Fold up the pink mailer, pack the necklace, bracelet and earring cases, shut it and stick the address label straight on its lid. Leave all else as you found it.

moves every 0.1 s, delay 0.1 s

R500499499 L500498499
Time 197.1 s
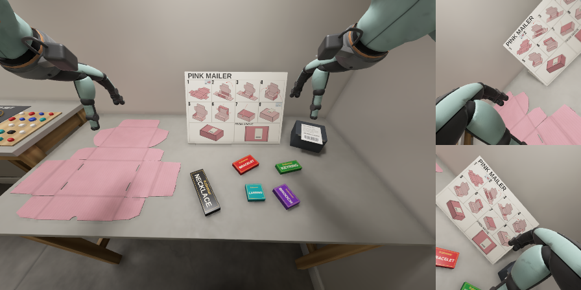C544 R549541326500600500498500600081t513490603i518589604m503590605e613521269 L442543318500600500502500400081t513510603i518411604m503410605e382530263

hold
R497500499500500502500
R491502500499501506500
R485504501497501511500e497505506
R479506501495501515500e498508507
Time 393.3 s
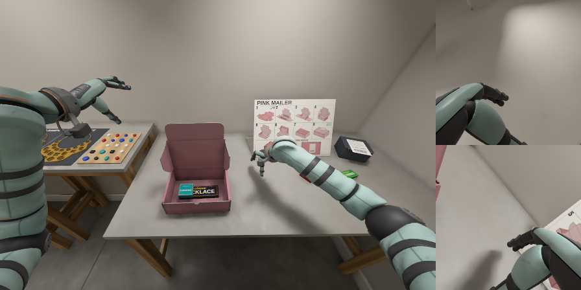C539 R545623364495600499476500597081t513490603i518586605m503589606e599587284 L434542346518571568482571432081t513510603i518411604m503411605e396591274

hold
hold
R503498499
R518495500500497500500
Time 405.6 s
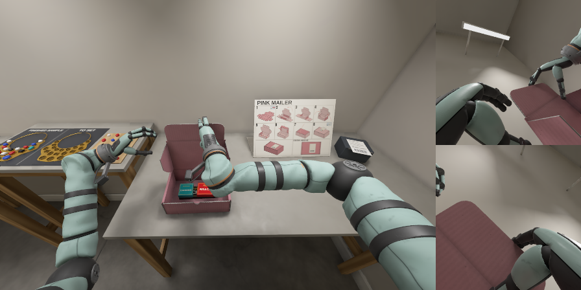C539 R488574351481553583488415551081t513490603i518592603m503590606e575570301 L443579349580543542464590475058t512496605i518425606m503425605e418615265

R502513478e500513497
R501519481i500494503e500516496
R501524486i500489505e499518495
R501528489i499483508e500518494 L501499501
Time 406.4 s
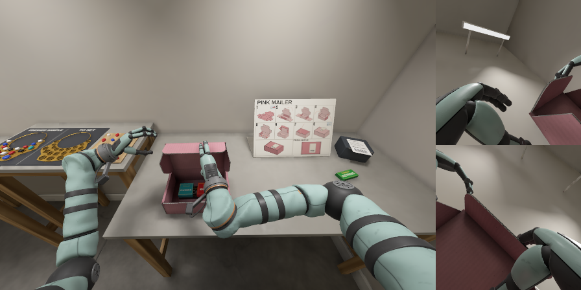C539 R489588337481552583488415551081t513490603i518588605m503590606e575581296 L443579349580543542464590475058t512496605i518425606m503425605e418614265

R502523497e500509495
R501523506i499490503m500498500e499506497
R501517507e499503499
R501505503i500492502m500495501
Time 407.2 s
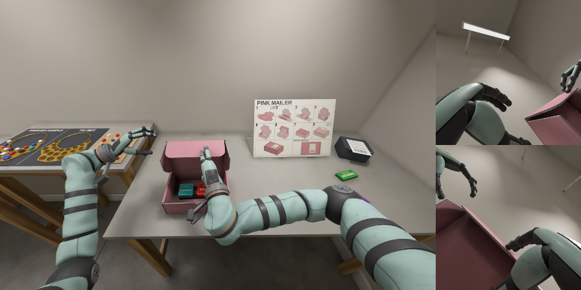C539 R491586336481553583488415551081t513490603i517578607m503588605e576582297 L443579349580543542464590475058t512496605i518425606m503425605e418615265

R522464499i500509498e520481501
R528477495i500509497e526487496
R520489495e518493496
R508496497i500504499
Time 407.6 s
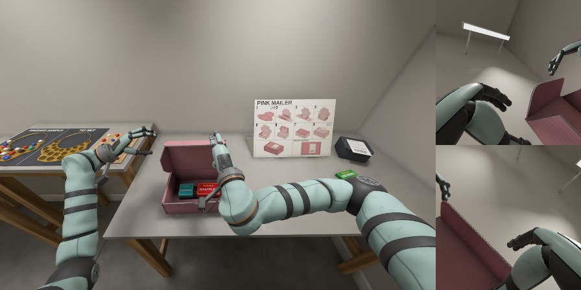C539 R499575335481553583488415552081t513490603i517585606m503590605e584576296 L443579349580543542464590475058t512496605i518425606m503425605e418615265

Ri500504499
hold
hold
hold
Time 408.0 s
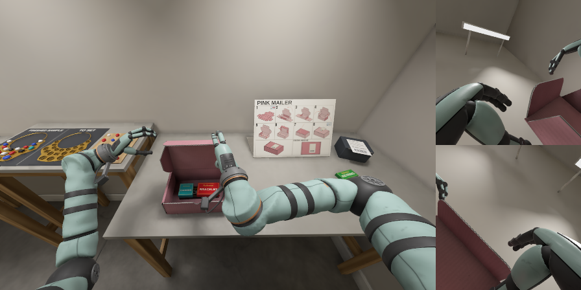C539 R500575335481553583488415551081t513490603i517588605m503590605e585576296 L443579349580543542464590475058t512496605i518425606m503425605e418615265

R511493502492495501500t499509501i500494501m500494500
R521487506484489501500t499514501i500489501m500489500
R524487507483484501500t499508501i500489500m500488500
R523489507487480501500t500504500m500490500
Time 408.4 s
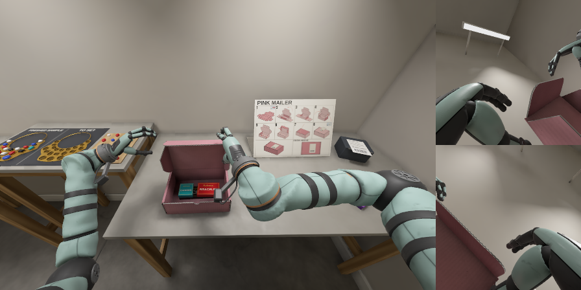C539 R506572337469566568480425564065t513501605i517577606m503580605e599563292 L443579349580543542464590475058t512496605i518425606m503425605e418615265

R519491507492477501500t500503500i500500499m500495500
R514495507497475502500t500502500i500501500m500499500e533477472
R510500508502474503500t500509500i500495500m500498499
R508504508505475503500t500501500i500499500m500499500
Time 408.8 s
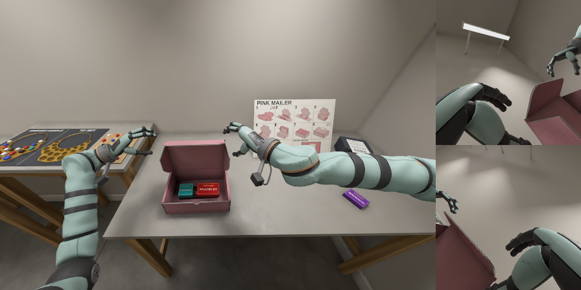C539 R511570340449569551462429559061t513503605i517577605m503576605e612553283 L443579349580543542464590475058t512496605i518425606m503425605e417615265

R508507508508476504500t500508500i500494500m500496500
R508511508509477506500t500498500i500501500m500500501
R512516510511481511500m500501500
R516519514511486515500
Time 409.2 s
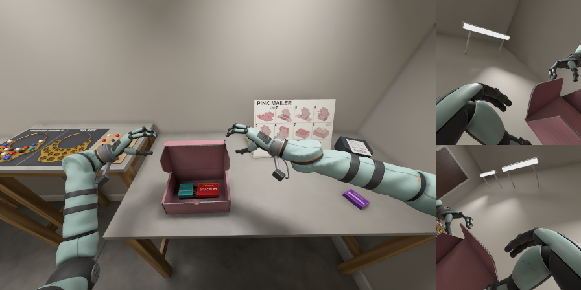C539 R514574343429559537451420534053t513507605i517573605m503573606e616563277 L443579349580543542464590475058t512496605i518425606m503425605e417615265

R514516518508493513500
R504510519504497508500 L502499497501500500500
R488505511502499504500 L512500497
R475503501 L523502498
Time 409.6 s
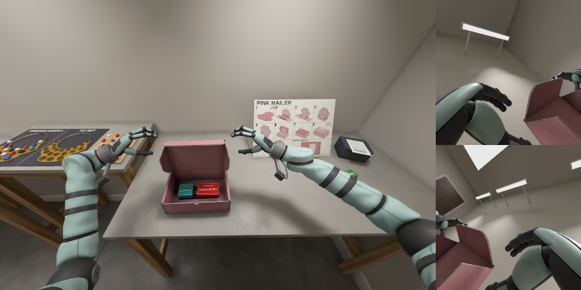C539 R518580351417543534461410520057t512505605i517574605m503575605e609586276 L444580348579543543464590476058t512496605i518425606m503425605e418615265

R473505495 L526505497
R478506493 L523507495
R487507489502501500500 L514508490502500500500e514509494
R495508485504500500500 L506508485505501500500
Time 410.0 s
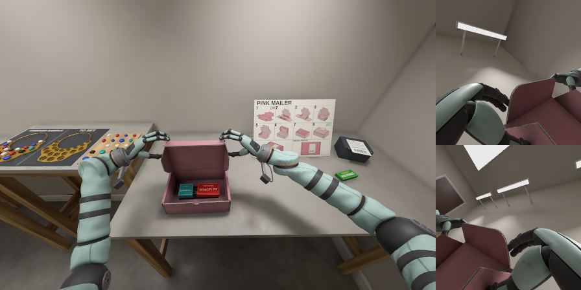C539 R507583349417542536462409519058t512505605i517574605m503575605e603591278 L455583346579543543464590477058t512496605i518425606m503425605e426619262

R500509481507500500500 L502508482507501500500e502509485
R501509479509500500500t501499500 L501509480509500500500e496509480
R500509478510500501500i501499500 L501510478510500501500e495510478
R500510477511500501500i501498500 L501510477511500501500e496509478
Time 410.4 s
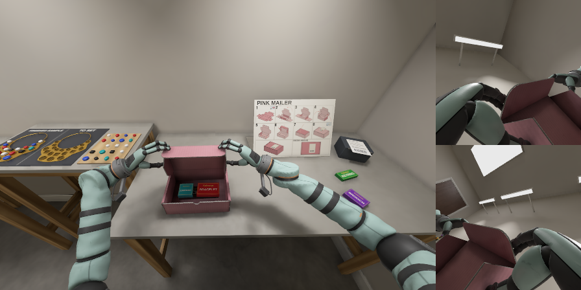C539 R507587342417538540462408510059t512504605i517576605m503575605e603597273 L455587339579538548464592487058t512496605i518425606m503425605e426623256

R500512478511499501500 L501511478511500500500e496508478
R501513479511499500500 L501513479511501500500e496506479
R501514480511500500500i500498500 L501514480511501501500e496505480
R500513482510500501500m500499500 L501513482510500501500i500502500e497504482
